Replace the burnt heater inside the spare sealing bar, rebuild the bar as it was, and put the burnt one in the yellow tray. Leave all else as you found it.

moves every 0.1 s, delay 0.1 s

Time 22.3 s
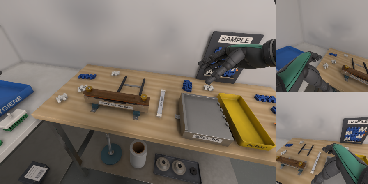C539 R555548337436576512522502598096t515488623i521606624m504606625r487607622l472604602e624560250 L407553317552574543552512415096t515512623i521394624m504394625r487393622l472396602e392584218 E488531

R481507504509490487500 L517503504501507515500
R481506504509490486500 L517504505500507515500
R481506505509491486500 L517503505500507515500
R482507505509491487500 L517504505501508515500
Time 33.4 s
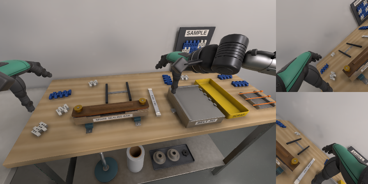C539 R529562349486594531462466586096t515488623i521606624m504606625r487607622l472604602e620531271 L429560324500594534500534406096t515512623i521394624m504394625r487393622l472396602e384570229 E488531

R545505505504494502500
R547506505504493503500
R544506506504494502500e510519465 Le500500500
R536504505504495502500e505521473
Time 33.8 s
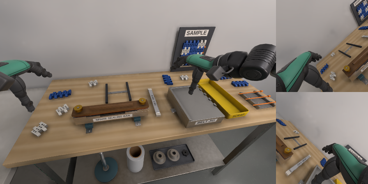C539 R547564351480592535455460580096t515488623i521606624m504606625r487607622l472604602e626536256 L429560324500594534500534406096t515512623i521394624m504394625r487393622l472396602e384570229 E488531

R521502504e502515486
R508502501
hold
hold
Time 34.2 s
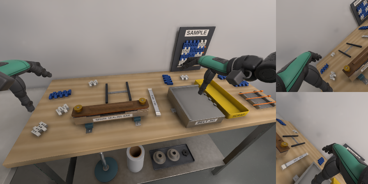C539 R555565352478590537453457577096t515488623i521606624m504606625r487607622l472604602e628542249 L429560324500594534500534406096t515512623i521394624m504394625r487393622l472396602e384570229 E488531

hold
hold
R499500500
R497500499
hold
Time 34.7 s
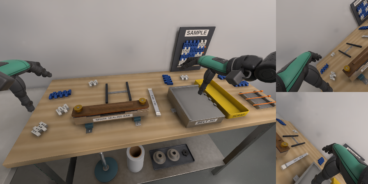C539 R554565352478590537453457577096t515488623i521606624m504606625r487607622l472604602e628542249 L429560324500594534500534406096t515512623i521394624m504394625r487393622l472396602e384570229 E488531

hold
R500499500
hold
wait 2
Re498507501
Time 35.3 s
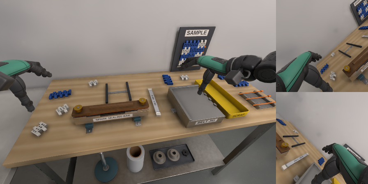C539 R554565352478590537453457577096t515488623i521606624m504606625r487607622l472604602e628542249 L429560324500594534500534406096t515512623i521394624m504394625r487393622l472396602e384570229 E488531

Re498510502
Re498511502
Re498513501
Re497515502
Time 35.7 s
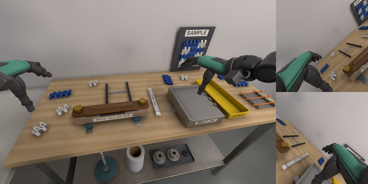C539 R554565352478591537453457578096t515488623i521606624m504606625r487607622l472604602e627545250 L429560324500594534500534406096t515512623i521394624m504394625r487393622l472396602e384570229 E488531

R499499500e497516502
Re496520502
Re494522503
Re492525504
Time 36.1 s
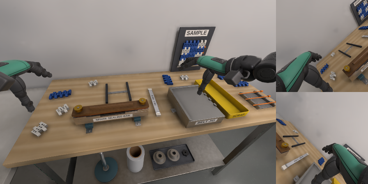C539 R554565352478590537453457577096t515488623i521606624m504606625r487607622l472604602e626552251 L429560324500594534500534406096t515512623i521394624m504394625r487393622l472396602e384570229 E488531

Re489530505
R500500500500499500500e486534507
R500499500e482536508
Re481534508
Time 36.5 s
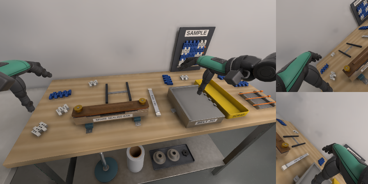C539 R554565352478591536453457577096t515488623i521606624m504606625r487607622l472604602e622564253 L429560324500594534500534406096t515512623i521394624m504394625r487393622l472396602e384570229 E488531

hold
hold
hold
hold
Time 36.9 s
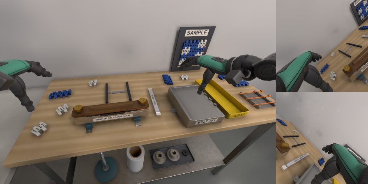C539 R554565352478591536453458577096t515488623i521606624m504606625r487607622l472604602e617573255 L429560324500594534500534406096t515512623i521394624m504394625r487393622l472396602e384570229 E488531

Lr500504501
Li501500500m501500500r500524499l501512505
Li502500500m502500500r501558481l504543504
Lr502560455l507563481
Li502500500r503539449l506551456
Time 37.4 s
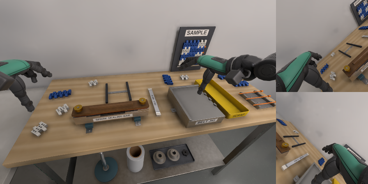C539 R554565352478591536453458577096t515488623i521606624m504606625r487607622l472604602e617573255 L429560324500594534500534406096t515512623i522395624m505394625r487436614l474424609e384570229 E488531

Lr502512464l503524457
Lr501501485l500502474
Lr500500495l500499494
Ll501500498
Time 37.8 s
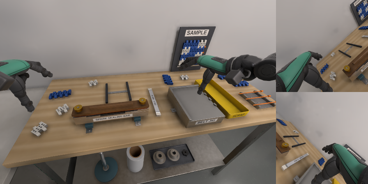C539 R554565352478591536453458577096t515488623i521606624m504606625r487607622l472604602e617573255 L429560324500594534500534406096t515512623i524395624m506394625r490460568l478462562e384570229 E488531

Rr500497501 Ll501500498
Ri501500500m501500500r500476499l501488505 Lr500500499
Ri502500500m502500500r501442481l504457504
Rr502439455l507437481
Ri502500500r503461449l506449456
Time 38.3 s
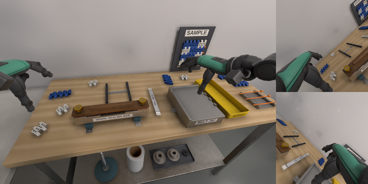C539 R554565352478591536453458577096t515488623i522605624m505606625r488564614l474576609e617573255 L429560324500594534500534406096t515512623i524395624m506394625r490460566l479461560e384570229 E488531

Rl503476456
Rl500498475
Rl500501494
R497500500499501500500t500503501i500493501m500496500r500500496l500501497 L501500500500501500500t500496501i500507501m500504500
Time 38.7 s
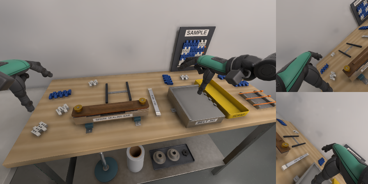C539 R554565352478591536453458577096t515488623i524605624m506606625r490540569l478538562e617573255 L429560324500594534500534406096t515512623i524395624m506394625r490460566l479461560e384570229 E488531

R491502499498503499500t500509501i500488501m500491500e499498506 L503503502499506501500t500491501i500512501m500509500
R483505498496506499500t500511501i500486501m500488500 L504506503498511502500t500489501i500514501m500512500
R477508498494508499500t500512500i500488500m500488500 L505509504496515503500t500487500i500512500m500512500
R474509498493509498500t500511500i500489500m500488500 L506510505496517503500t500488500i500511500m500512500
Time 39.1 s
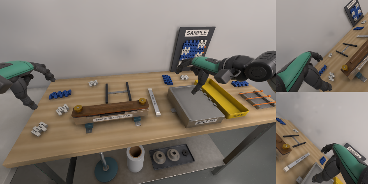C539 R549567352481592534457462582082t515497624i524592626m506596625r490540566l478539560e617572257 L430562324502595532489532406081t515502624i524408626m506404625r490460566l479461560e384570229 E488531

R472509498493509498500t500512500i500489500m500488500 L507509506496518503500t500487500i500511500m500512500
R471509497492510498500t500514500i500491500m500488500 L508510505496518503500t500487500i500509500m500512500
R470510497492510498500i500495500m500495500 L508510505496518503500t500495500i500505500m500505500
R470510497492510498500t500504500i500497500m501495500 L508510505496518503500t500496500i500503500m500505500
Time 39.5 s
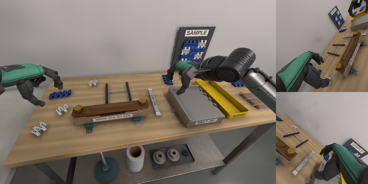C539 R539570351487596526467471590057t515510624i524580626m506583625r490540566l478539560e613569268 L433566326504597526466526410056t515489624i524420626m506417625r490460566l479461560e384569231 E488531

R470510497492510498500t500499500i500499500m500499500 L507510505496518503500t499500500m500501500
R471509497493510498500t500511499i499492499m500492499r500501499l501500498 L507510505496518503500t501486499i499508499m500508499r500499498l500499498
R471509497493510498500t500502500i500499500m500498500r500501500l501500500 L508510505496518503500t500498500i500501500m501502500r500499500l500499500
R471510498492510498500i500501500 L508510505496517503500i500499500
